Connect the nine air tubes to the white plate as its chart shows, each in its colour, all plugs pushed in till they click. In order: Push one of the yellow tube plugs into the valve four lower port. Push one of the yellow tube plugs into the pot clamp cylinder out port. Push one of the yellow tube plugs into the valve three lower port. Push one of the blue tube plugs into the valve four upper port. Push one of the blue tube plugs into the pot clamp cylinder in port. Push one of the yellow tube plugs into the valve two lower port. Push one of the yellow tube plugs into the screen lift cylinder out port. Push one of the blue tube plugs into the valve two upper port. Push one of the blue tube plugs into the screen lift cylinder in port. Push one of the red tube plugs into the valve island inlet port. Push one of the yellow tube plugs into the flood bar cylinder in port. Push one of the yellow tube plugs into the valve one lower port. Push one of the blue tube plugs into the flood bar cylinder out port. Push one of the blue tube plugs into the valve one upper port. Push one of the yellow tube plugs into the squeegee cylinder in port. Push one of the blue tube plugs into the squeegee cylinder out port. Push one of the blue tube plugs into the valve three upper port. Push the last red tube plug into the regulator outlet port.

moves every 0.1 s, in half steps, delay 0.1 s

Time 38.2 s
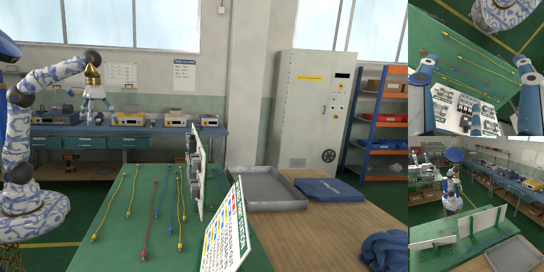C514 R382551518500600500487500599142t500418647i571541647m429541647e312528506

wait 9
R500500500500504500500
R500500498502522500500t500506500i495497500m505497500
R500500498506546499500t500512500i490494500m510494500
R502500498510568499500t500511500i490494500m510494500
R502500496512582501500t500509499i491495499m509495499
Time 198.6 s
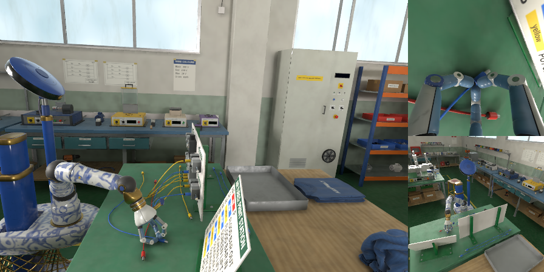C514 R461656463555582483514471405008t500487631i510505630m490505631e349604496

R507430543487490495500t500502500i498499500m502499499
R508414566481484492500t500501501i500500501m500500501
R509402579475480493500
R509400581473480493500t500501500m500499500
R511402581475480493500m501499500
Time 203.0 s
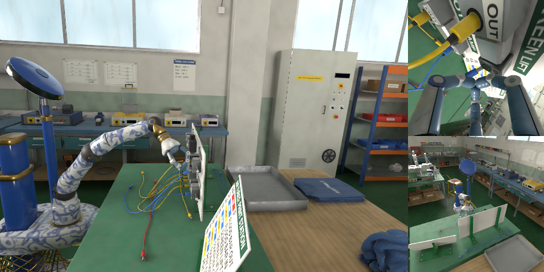C514 R480598510561566457536428440002t500491631i507504631m492503631e369594532

Rt500500501i499500501m501501501
Rt500503501i497498501m503499501
hold
Rt500504500i497498500m504498500
Rt500502499i497498498m503499498
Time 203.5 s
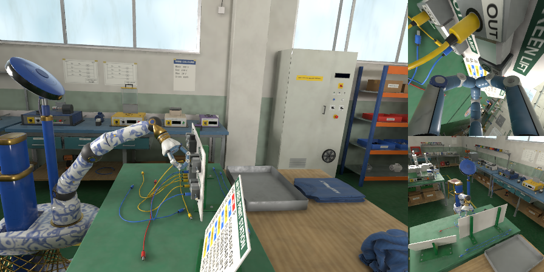C514 R480598510562566457536428440000t500492633i506504633m493504633e369594532

Rt500503498i496497497m505498497
Ri495497497
hold
hold
hold
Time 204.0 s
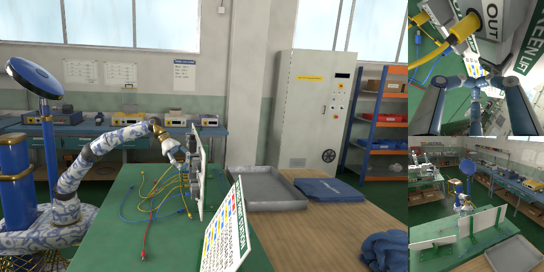C514 R480598510562566457536428440000t500492633i506504634m493503634e369594532

R492498499
R482498498
R477498497
R482500498
R490502499
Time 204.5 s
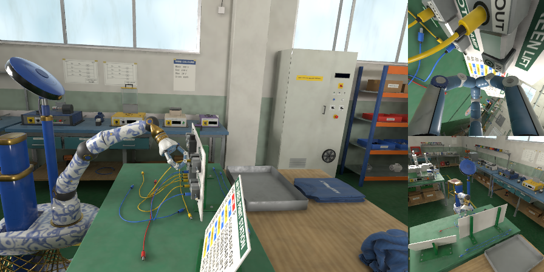C514 R476598509562566457535428440000t500492633i506504634m493503634e365591530

R494500499
R496500498
hold
hold
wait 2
R475488497504496502500t500502498i497498497m503499497
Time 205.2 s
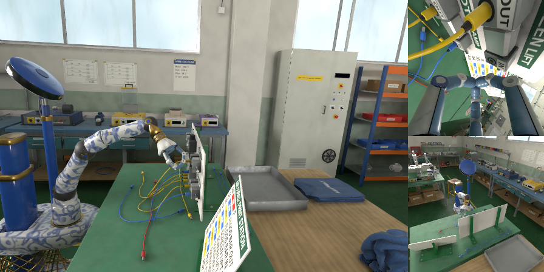C514 R475598509562566457535428440000t500492633i506504634m493503634e362590530

R449478492511492505500t500496499i503502498m498502498
R418470483519484510500t500489500i510505499m491506499
R403472481528476513500t500487500i512507499m489507499
R393470482534472512500
R392470488534470512500t500496500
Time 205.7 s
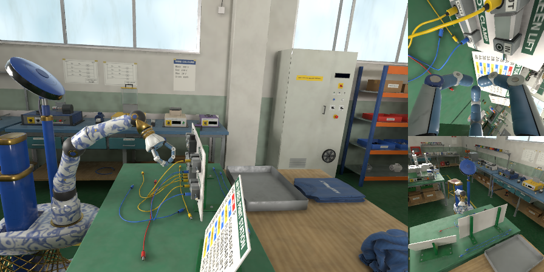C514 R460593507562574473546438436016t500483633i513507632m487508632e349585524

R396466502533468510500m498501501
R401460516533470508500
R415456534531472506500
R431456548529474505500
R447462550525478505500
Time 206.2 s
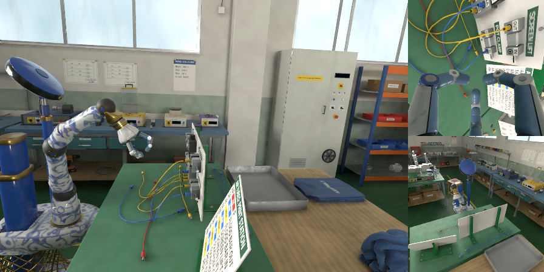C514 R434584511559580511566460437026t500479633i518511632m482510633e334584516

R459470543519484504500
R477482527
R491492509504496502500
hold
hold
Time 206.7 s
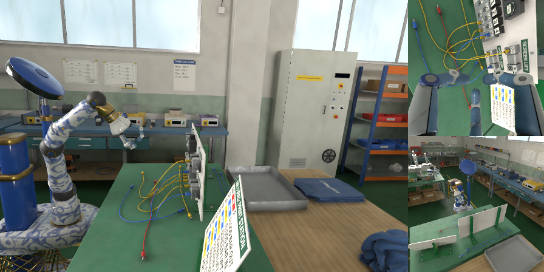C514 R425577520555579527574469441026t500479633i518511632m482510633e333584515

B500499500
B500493500
B499481501
B498470502
B498464502
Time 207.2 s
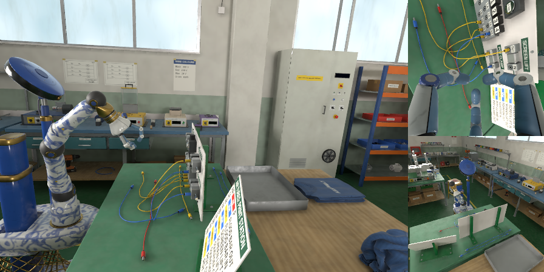C514 R425577517555579528575469441026t500479633i518511632m482510633e334584512

B498466501
B499473501
B499485501
hold
hold
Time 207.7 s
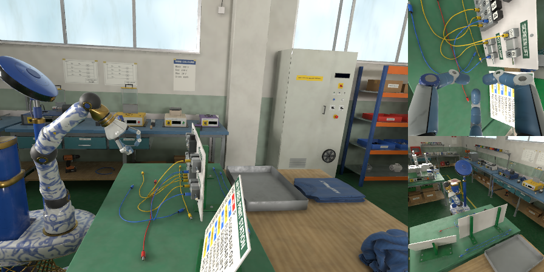C514 R426577501554579529575469441026t500479633i518511632m482510633e335584497

hold
hold
hold
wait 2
R498498502
R495496505500496498500
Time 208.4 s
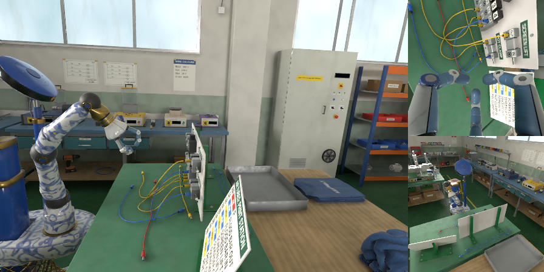C514 R426577502554579528575469442026t500479633i518511632m482510633e335584497

R487492512498492496500
R478488521495488495500
R470486534493482493500
R463486543491478493500e460486517
R458486553489474491500e456484523
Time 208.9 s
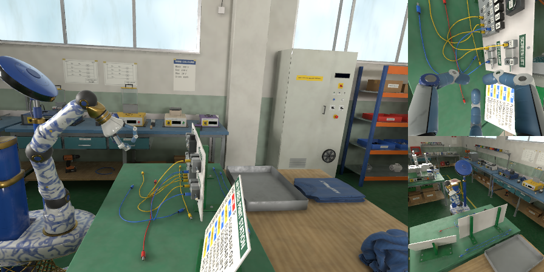C514 R421574508555578531579463452026t500479633i518511632m482510633e330583497

R455490566487470491500e455484527
R456498574485466494500e453484532
R457508583485464496500e456482537
R460522591486462498500e459484543
R467536594484462500500e466486550
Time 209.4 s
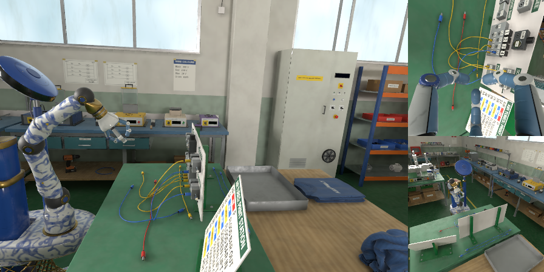C514 R410574527551579536586453481026t500479633i518511632m482510633e317578506

R473550598484462504500e472486558
R481564593489462507500e481486559
R488576586493464511500e491486557
R493584577495466513500e501488556
R496590567498470514500e508492553
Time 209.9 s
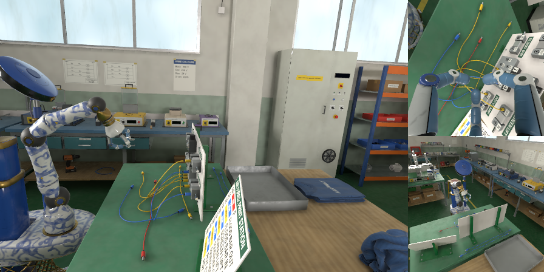C514 R404589549536584540589456513026t500479633i518511632m482510633e310575520

R498592555502474516500e515494547
R499590546506476515500e519494540
R500582536510480515500e522496534
R497576529510486513500e523498526
R499568522511490511500e520500520
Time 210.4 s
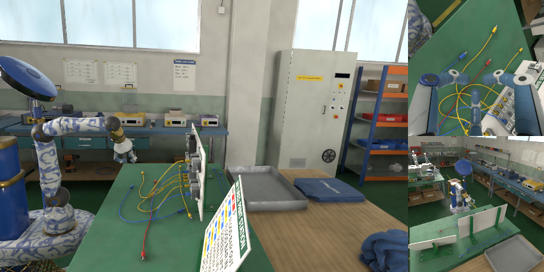C514 R403615565513586549588468534026t500479633i518511632m482510633e314573532

R498556516511492509500e520498514
R497544510509494509500e517498510
R497532506507496505500e513500507
R498522504504496504500
R500510502502498502500
